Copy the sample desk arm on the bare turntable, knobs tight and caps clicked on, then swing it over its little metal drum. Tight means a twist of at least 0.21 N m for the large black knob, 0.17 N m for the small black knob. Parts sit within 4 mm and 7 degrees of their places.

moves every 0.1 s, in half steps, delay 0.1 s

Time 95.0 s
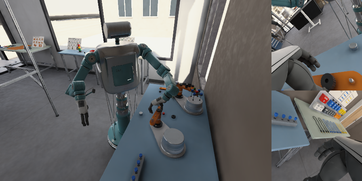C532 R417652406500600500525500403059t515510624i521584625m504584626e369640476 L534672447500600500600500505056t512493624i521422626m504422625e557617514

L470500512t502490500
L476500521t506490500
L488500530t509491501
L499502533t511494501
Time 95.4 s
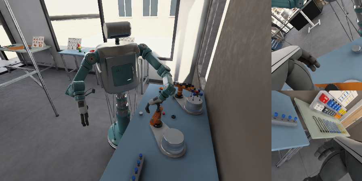C532 R417652405500600500525500403059t515510624i521584625m504584626e369640476 L528672448500600500600500505046t506482623i521422626m504422625e558618515

L513504531t511500501
L523504525t509505501
L530504512t506508501
L531504500t503510501
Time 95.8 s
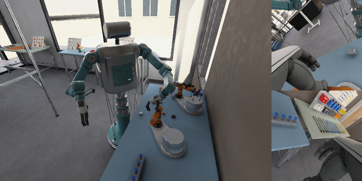C532 R417652406500600500525500403059t515510624i521584625m504584626e369640476 L530672454500600500600500505038t517475623i521422626m504422625e562620521

L529502487t499510501
L521500479t496509501
L509498473t495506500
L497500470t494503500
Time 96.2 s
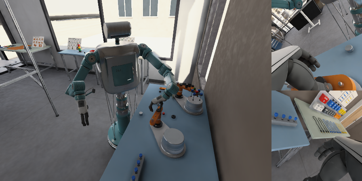C532 R417652406500600500525500403059t515510624i521584625m504584626e369640476 L536672452500600500600500506049t522486625i521422626m504422625e562619519

L487500473t493500499
L477500479t494496499
L470500489t495493499
L467498499t497490500
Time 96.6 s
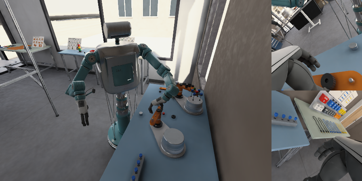C532 R417652406500600500525500403059t515510624i521584625m504584626e369640476 L534673446500600500600500505057t514494624i521422626m504422625e557617514

L470498512t500488500
L475500523t504487500
L485502530t508489500
L498502535t511493501
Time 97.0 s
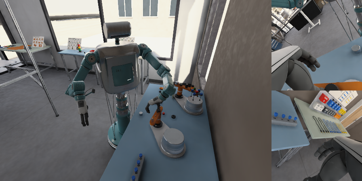C532 R417652405500600500525500403059t515510624i521584625m504584626e369640476 L529672448500600500600500505049t506486623i521422626m504422625e558619515

L513502531t512498501
L523504525t510503501
L530504512t507507501
L531504500t503510502
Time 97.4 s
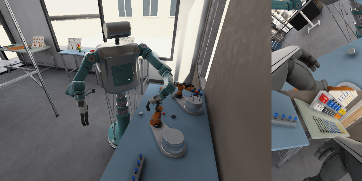C532 R417652406500600500525500403059t515510624i521584625m504584626e369640476 L530672453500600500600500505038t518474623i521422626m504422625e562621521

L526502488t499510501
L521500481t496508501
Lt494507500
L504500493t492505500
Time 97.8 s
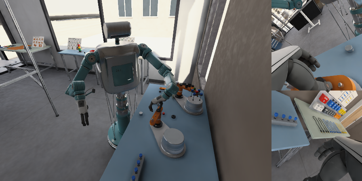C532 R417652406500600500525500403059t515510624i521584625m504584626e369640476 L536673452500600500600500505047t523483625i521422626m504422625e562619519

L499500497t492502500
Lt493500500
Lt495498500
Lt496497500
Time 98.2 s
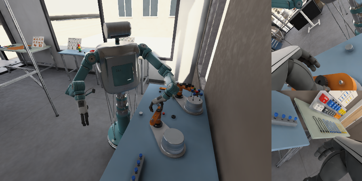C532 R417652406500600500525500403059t515510624i521584625m504584626e369640476 L536673451500600500600500505053t515490625i521422626m504422625e561619519

L499500493t497495499
L496500480t497495499
L491498473t497494499
L481498475t498493499
L472500484t499492500
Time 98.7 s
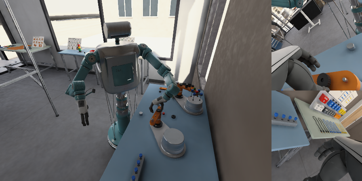C532 R417652406500600500525500403059t515510624i521584625m504584626e369640476 L536673448500600500600500506053t513490624i521422626m504422625e558618515

L467500495t501491500
L470500507t503490500
L473500518t506491500e515508519
L484502528t508493500
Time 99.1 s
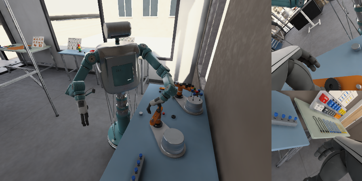C532 R417652405500600500525500403059t515510624i521584625m504584626e369640476 L531672446500600500600500505050t508487624i521422626m504422625e556618514

L496502534t509497500
L509504531t508501500
L519504525t506505501
L526504515t503507501
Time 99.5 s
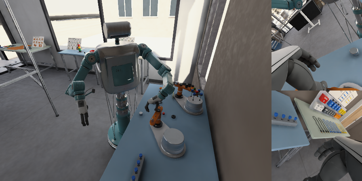C532 R417652406500600500525500403059t515510624i521584625m504584626e369640476 L529672452500600500600500505039t516476623i521422626m504422625e561620519

L532502507t501509501
L531502496t498510501
L527500482t496509501
L517500475t495507500
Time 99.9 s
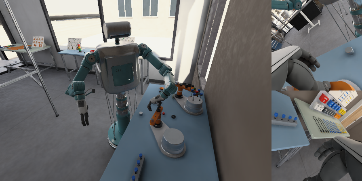C532 R417652406500600500525500403059t515510624i521584625m504584626e369640476 L534673454500600500600500505045t521481624i521422626m504422625e563620521

L506500470t493506500
L493500470t492502500
L481500475t493498500
L474500485t495495500
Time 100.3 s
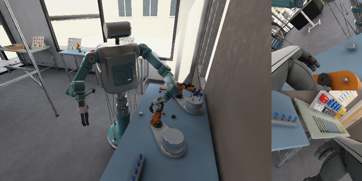C532 R417652406500600500525500403059t515510624i521584625m504584626e369640476 L536673448500600500600500506055t516491625i521422626m504422625e559617515

L469500496t498493500
L470500507t501491500
L473500518t504491500
L482502527t507490500
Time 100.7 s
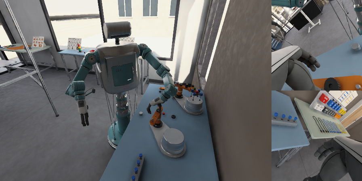C532 R417652405500600500525500403059t515510624i521584625m504584626e369640476 L531673446500600500600500505054t507491624i521422626m504422625e557618514

L492502534t511492500
L508504533t513496500
L521506529t512502501
L529506519t507506501
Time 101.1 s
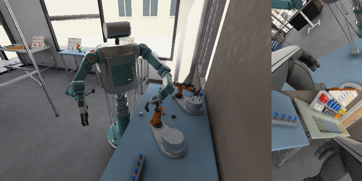C532 R417652406500600500525500403059t515510624i521584625m504584626e369640476 L528672452500600500600500504040t513476623i521422626m504422625e560620519

L532504507t504509501
L530502495t499509501
L524500483t497507501
L514500476t495506501
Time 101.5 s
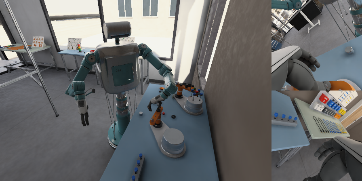C532 R417652406500600500525500403059t515510624i521584625m504584626e369640476 L535673454500600500600500505045t522482624i521422626m504422625e562620521

L504500470t494504500
L492500471t492502500
L481500475t492498500
L472500484t494495500
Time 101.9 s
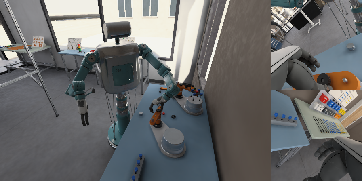C532 R417652406500600500525500403059t515510624i521584625m504584626e369640476 L536673448500600500600500506054t519491625i521422626m504422625e558618515

L468500493t496492500
L468500506t499489500e505504507
L471500517t502488500
L481500529t506488500
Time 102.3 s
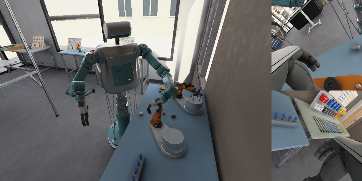C532 R417652405500600500525500403059t515510624i521584625m504584626e369640476 L531673446500600500600500505055t508492624i521422626m504422625e556618514

L492502534t510490500
L507504535t512496500
L520506528t511502500
L527506518t508506501
